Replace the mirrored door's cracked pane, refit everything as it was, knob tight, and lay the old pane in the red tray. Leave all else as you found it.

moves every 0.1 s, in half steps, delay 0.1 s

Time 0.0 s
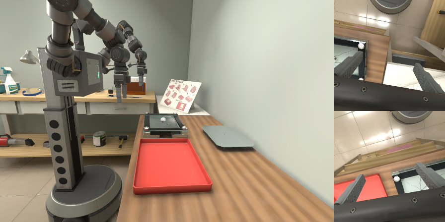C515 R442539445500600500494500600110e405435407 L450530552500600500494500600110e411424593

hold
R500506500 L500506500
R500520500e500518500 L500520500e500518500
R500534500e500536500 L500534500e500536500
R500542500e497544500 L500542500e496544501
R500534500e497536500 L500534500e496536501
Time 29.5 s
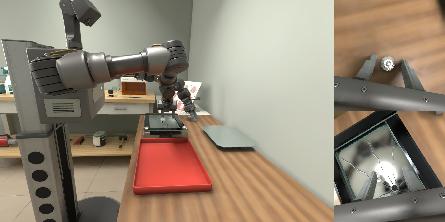C515 R503573490507586551599502483054e504489398 L556589525545587479458499409053e466508550

hold
R500516500 L504500504
R500502500 L504488504
R500490500 L500462500500504500500
R500484500 L490426492500512500500
R492472488496508498500 L467402476500524500500
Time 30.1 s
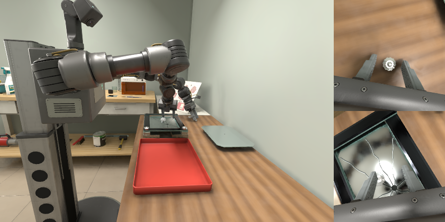C515 R504572490508587549599501483054e504488398 L556585526545587478457499410054e466506551

R482460471492522500500 L441394456500534500500
R468456450484542504500 L412414437500544500500
R455468430477560507500 L393440424500550500500
R446484417474570513500 L378470417500552500500
R443494414474576516500e470456533 L374488412499552501500e462478532
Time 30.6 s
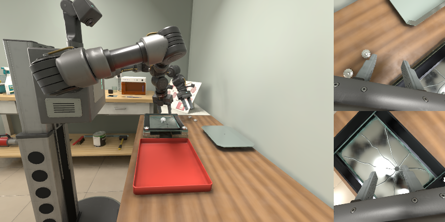C515 R497564479518592535589501454054e501478400 L538564513536586465430500428054e457491559

R444500415475578520500e476468527 L372504411500552503500
R444504418478576523500e485484519 L375512414500548503500
R440510417480576526500e500502503 L389526423499540501500
R437518416483576529500e512514486 L412540439499530501500
R441532424487570528500 L442548461499518501500
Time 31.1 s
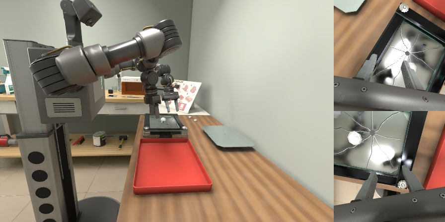C515 R482565459513599507544501410054e497471404 L509566493521587454409500459054e451488566

R452550438492558524500 L474544480
R467558457494540517500 L493532495
R482556481 L500522500500502500500
R493542495 L500516500
R499522501500500500500 L499522501
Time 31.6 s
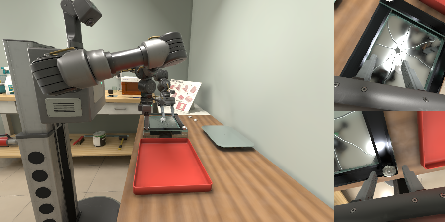C515 R473576448500600500509500400054e501481400 L504573490518586453406500465054e451493566

L499524501
hold
hold
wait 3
R504502502
R506502503
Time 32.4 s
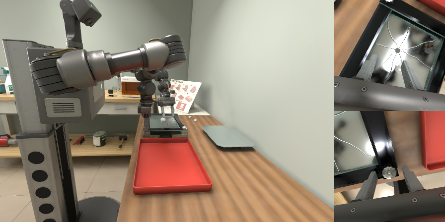C515 R473578448500600500509500400054e502484401 L504573490517586451406499465053e451493566

hold
R503500500
hold
R503500500
R503500503501500501460
R503500503501500501460
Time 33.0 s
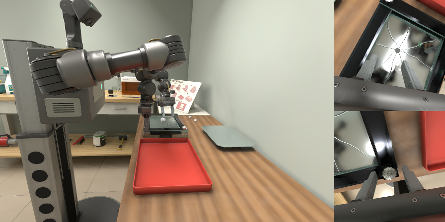C515 R474578448500600500509500400054e502484401 L504573490517586451406499465053e451493566

R503502500500500500460
R503502500500500500460
R503502500500500500462
R501500501
R501498501
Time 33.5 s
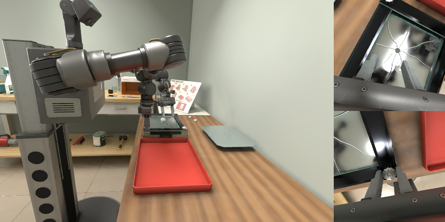C515 R474578448500600500509500400029e502484401 L504573490517586452406499465053e451493566

R501492501
R501486501
R501480501
R501472501
R503474500
R521466500499500501500
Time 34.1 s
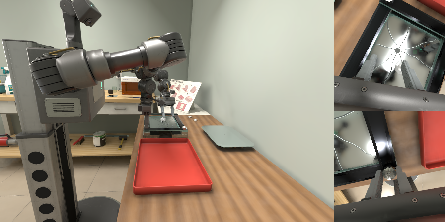C515 R474575448500600500509500400029e502481400 L504573490517586452406499465053e451493566

R554456494
R593456489
R623470483e508476441
R642484481
R649494483
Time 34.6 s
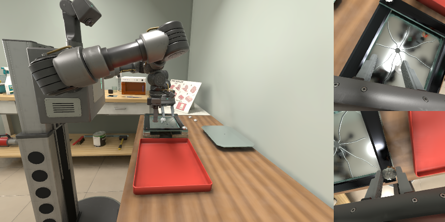C515 R489565446500600500509500400029e502475391 L504573490517586451406499465053e451493566

R649506483
R648520481
R638542482
R625570486
R597588490
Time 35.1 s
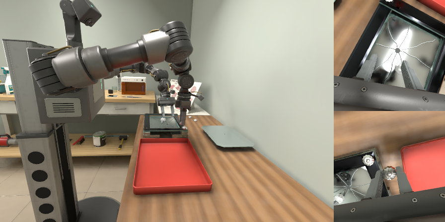C515 R524568441499600500509500400029e505479386 L504573490517586452406499465053e451493566

R561596493
R528580498e505548517
R510556502
R503532503
R500524503
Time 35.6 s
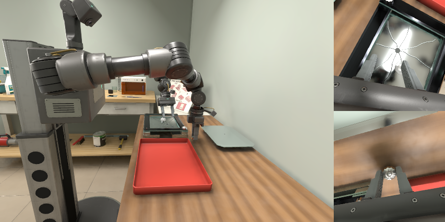C515 R538585439500600500509500400029e506492392 L504573490517586451406499465054e451493566

R501518501
R501510501
hold
hold
hold
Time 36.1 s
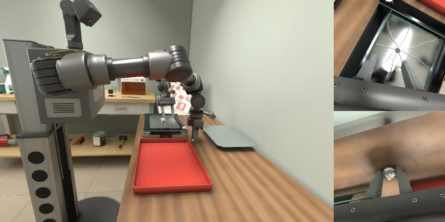C515 R538589439500600500509500400029e507494392 L504573490517586451406499465053e451494566

R503502500500500500525
hold
hold
R501502501
hold
hold
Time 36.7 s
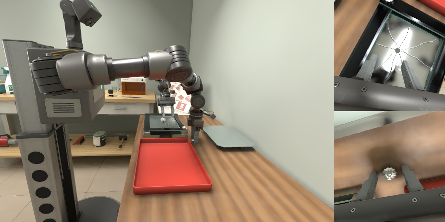C515 R538589439500600500509500400054e507494392 L504573490517586451406499465054e451494566

R501498501
R501484501
R503466500
R503442500
R500426503500496500500
R495418513502468493500
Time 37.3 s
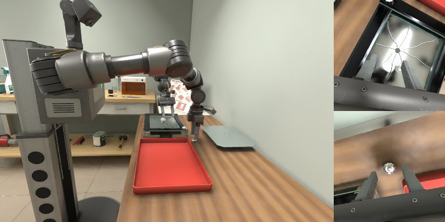C515 R538581439500600500510500400054e506490391 L504573490517586451406499465054e451494566

R488428522503438486500
R479452536506420483500
R471474545509416483500
R465494551512416484500
R462506551516418485500
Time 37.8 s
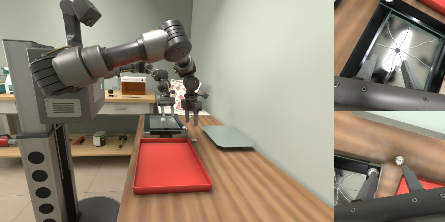C515 R533568447511599508561500421054e503476388 L504573490517586451406499465054e451494566

R467522544515428489500e505504485
R476538536513442494500e508516490
R488548522507466496500
R495548510
R501532501
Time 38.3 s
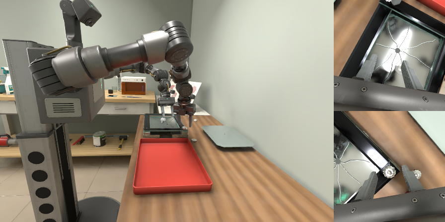C515 R526575455511597523591500458054e504478386 L504573490517586451406499465054e451493566

R503514500
R503504500
hold
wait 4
R503504500
hold
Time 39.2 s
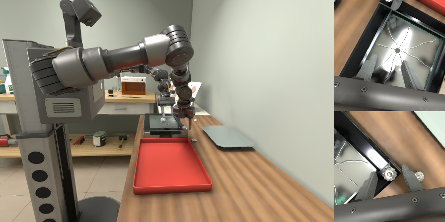C515 R526578455511597523591500458054e505480386 L504573490517586451406499465054e451493566

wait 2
R501500501500500500460
R501500501500500500460
R501502501500500500460
R503502500500500500460
R503502500501500501463
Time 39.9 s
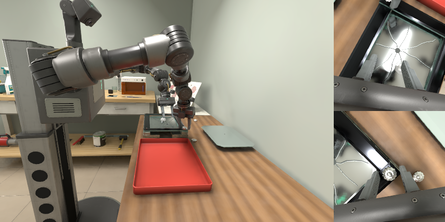C515 R526578455511597523591500458037e505481386 L504573490517586451406499465053e451493566

hold
hold
R503496500
R503490500
R503484500
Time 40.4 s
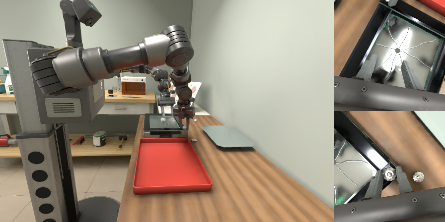C515 R526578455511597524591500458029e505481386 L504573490517586451406499465054e451493566

R503478500
R503464500500500500500
R504468496
R521460475
R541456444
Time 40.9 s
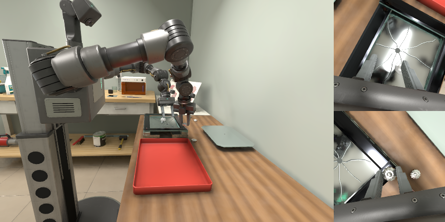C515 R526571454511597524591500458029e504477385 L504573490517586451406499465054e451493566

R564462409
R577478389
R586492381
R586500381
R585514379e505526425
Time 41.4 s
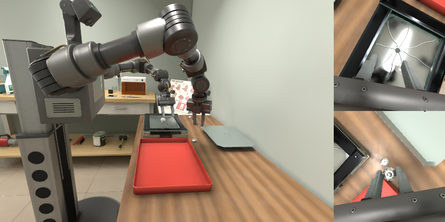C515 R543564430511597524591500458029e504473367 L504573490517586452406499465054e451493566

R582528385e509548432
R576558393e512566445
R565580411e513572464
R542592440e514576479
R524586470
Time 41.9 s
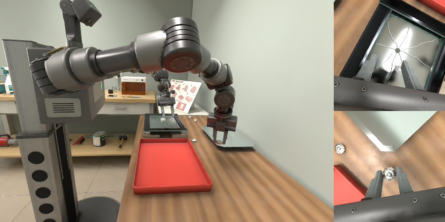C515 R560576404510597524591501458029e506485352 L504573490517586452406499465054e451493566

R510566491
R506542497
R501524501
R500518503
R501512501
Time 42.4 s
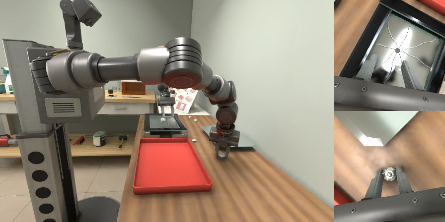C515 R562588401511597523591500458029e508495351 L504573490517586451406499465053e451493566

hold
R503504500
hold
hold
R501504501500500500525
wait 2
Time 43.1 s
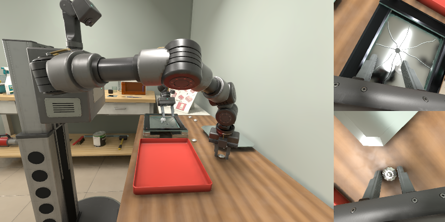C515 R561589402511597524591500458041e508496351 L504573490517586451406499465053e451493566

hold
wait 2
R504496502 L500516500
R504482502 L500504500
R497458506499504501500 L499494501
R485428513497512503500 L499486501
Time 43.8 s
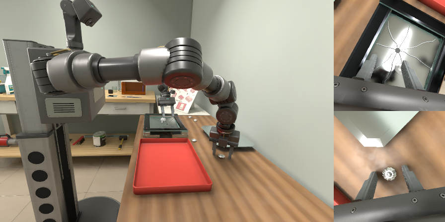C515 R562587402511597523591500458054e508495351 L504573490517586452406499465054e451493566

R459412532494524503500 L497472514506488500500
R431418555493534504500 L491456535513466505500
R406440572490544507500 L483454562519442512500
R396464582490548509500 L476468584525424518500
R390482587490554509500e502476574 L470488595526414525500e488448492
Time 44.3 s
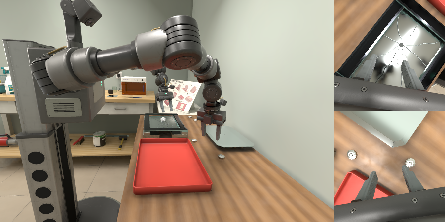C515 R548570413512598515576500436054e506483353 L501565498523591466419499441054e448486567

R390494587490556512500 L469502596523410528500e498456486
R388500588491556514500 L468514592518408532500
R388504588494556514500e494486600 L465526589515410535500
R387508590495552513500e490492604 L467546576510416534500
R387512590495550513500e487498601 L472568555504426531500
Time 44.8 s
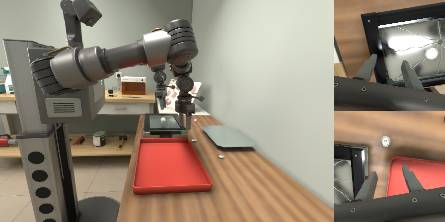C515 R521569435507600503539500408054e506479373 L494567520512599497481499402054e447478566

R396524582497542511500e484504593 L482572530502446523500
R415540567498532510500e485514581 L491558514
R443548544500520506500 L497534503
R472548520500510503500 L499514499500500500500
R493536504
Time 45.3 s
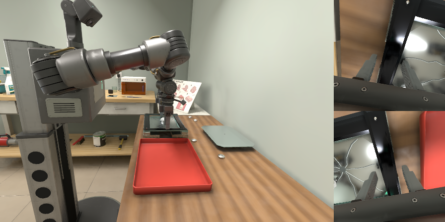C515 R500576451500600500513500401054e503481395 L491580526500600500512500401054e451486565

hold
hold
hold
R500500500
hold
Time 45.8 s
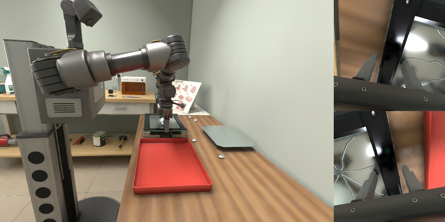C515 R500580452500600500512500401054e504485396 L491580526499600500512500401054e451486565

hold
hold
R499498499 L499498499
L497498497
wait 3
R500500500500500500460 L500500500500500500460
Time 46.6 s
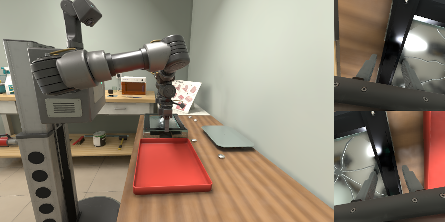C515 R500580451500600500512500401054e504485396 L490580526500600500512500401054e451486565

R500500500500500500460 L500500500500500500460
R500500500500500500460 L500500500500500500460
R500500500500500500462 L500500500500500500460
L500500500500500500464
hold
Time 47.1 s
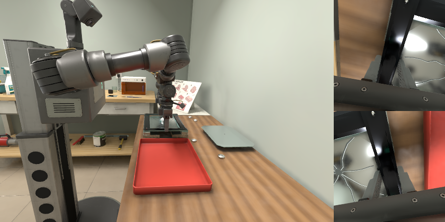C515 R500580451500600500512500401035e504485396 L490580526499600500512500401035e451486565

R500494500 L500494500
R500484500 L500484500
R500472500 L500470500
R499464499 L499462499
R502456482 L494456517
R509452451 L485452549
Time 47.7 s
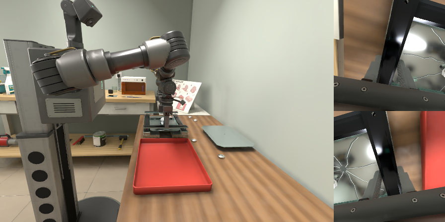C515 R500576451500600500512500401035e503482395 L491576526499600500512500401035e450484565

R518454413 L477476581500502500500
R524466384 L472526596e441518548
R529480363 L474572584501504501500e460540539
R532492357499502501500e501488358 L485592549
R532498354e491492359 L495584518
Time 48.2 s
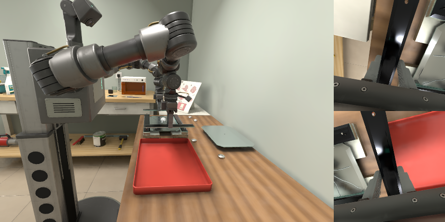C515 R505566426500600500512500401035e505475373 L485579545499600499510499401035e438485574

R532500354e482498362 L500562503
R529498354e474504361 L500536500
R529496357500502500500e465508367 L499514499
R528498355e455508371
R531500356e449512379
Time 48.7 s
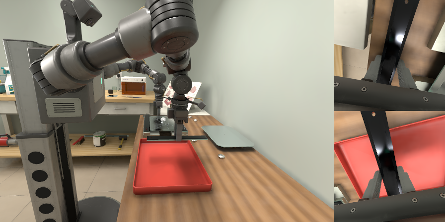C515 R512566391500600500511500401035e500475338 L485590546499600500510500400035e440492575

R530500358e444516388
R532500357e441518397
R530508358e442522410
R530516358499502499500e444530418
R529536365e453536434
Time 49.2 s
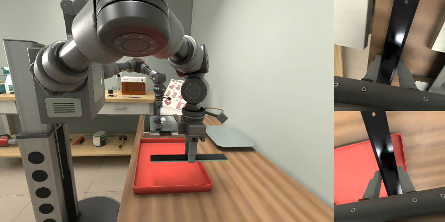C515 R519567356500600501511501401035e486479311 L485590546499600500510500400035e440492575

R527560378e464542449
R521578405
R514584438
R508574471
R503558492e508536500
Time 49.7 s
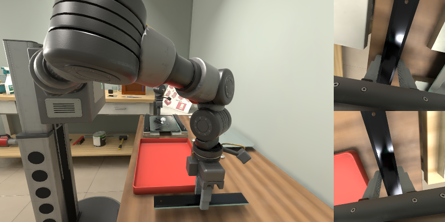C515 R524584332500600500510500400035e478490300 L485590546499600500510500401035e440492575

R501536501e507528502
Re504516502
hold
hold
L500500500
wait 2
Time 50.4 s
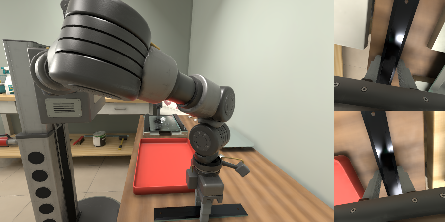C515 R524590331500600500510500400035e479495300 L485590546499600500510500400035e440492575

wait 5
R500500500500502500519 L500498500500500500519
R500502500 L500500500
hold
hold
hold
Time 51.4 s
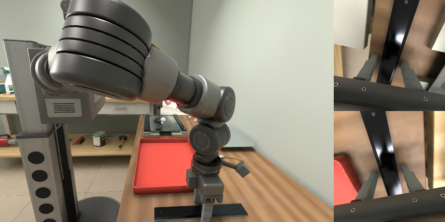C515 R524590331500600500509500400054e479495300 L485590546499600500510500400054e440492575

R500496500 L500480500
R500488500 L499446501
R498466504500496500500 L509418489500512497500
R494438511501490499500 L520408468500532494500
R487418536500484497500 L539422445499552490500
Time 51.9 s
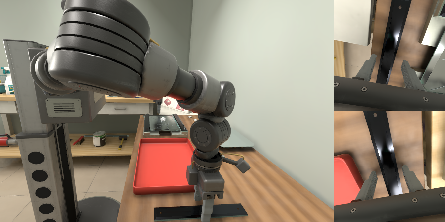C515 R524586332500600500511500401054e479494299 L486579544500600500505500400054e438488575

R477414570500478497500 L554444426498564489500e537458461
R466428602500472497500 L562468416496570490500
R458450623502468496500e528458539 L563482415496572490500
R453472632502466496500e540462553 L558492418493572490500
R451488637503462494500e549468566 L553496419492570488500
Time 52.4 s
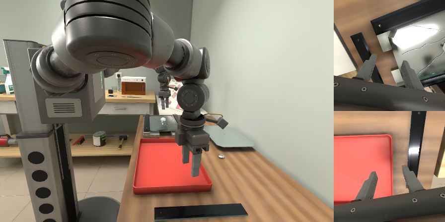C515 R517569353504600501532500405054e480485303 L499568526508600495451500413054e447479566

R450496638503460494500e556476579 L555500418491572490500
R450500638504458496500e557480589 L556502416491572490500
R451500639504456496500e558480599 L559506411489572491500
R453500638507454496500e553482609 L559510408489570494500
R450500638507454496500 L556522413489562497500
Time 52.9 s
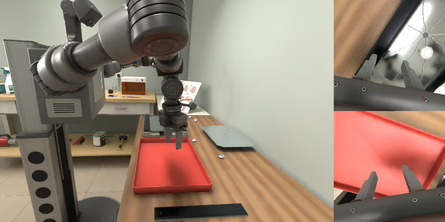C515 R506568386508600505562499422054e493478323 L513569505508598482410500457054e458479554

R448502639507454496500 L547540424489552497500
R447502641507452496500 L534554448492536497500
R450500641507452496500e527494630 L517560477
R448498639509454498500e515492627 L503546497
R448498639509456498500
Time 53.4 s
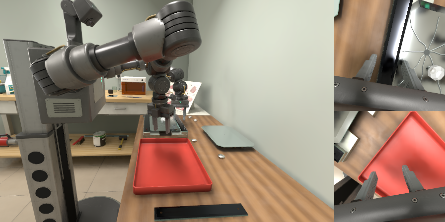C515 R494568420507599513588500452054e504476354 L522580491502596474401499488054e470487540

R447498638509458498500 L499502501501500499500
R449500636509458498500
R449500634507460499500
R449502634507462499500e479510617
R449504636507466499500e472508615
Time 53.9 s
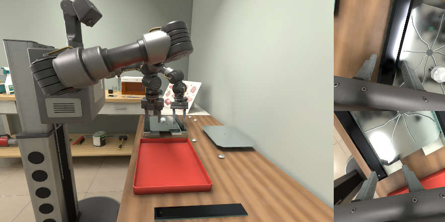C515 R481568454503598521599500486054e504477385 L521581491503597474401500488054e470488540

R449510636506468500500
R453522624506472500500
R460540604506478500500
R473554571506486500500
R487560533503494500500
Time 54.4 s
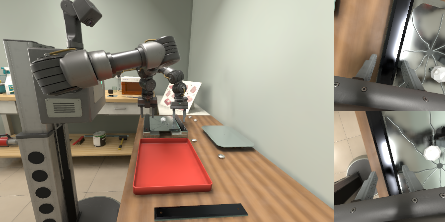C515 R471572482497597525600500509054e496482412 L521581492503597474401500488054e470488540

R498546507
hold
R503506497
R501500499 L499500499
hold
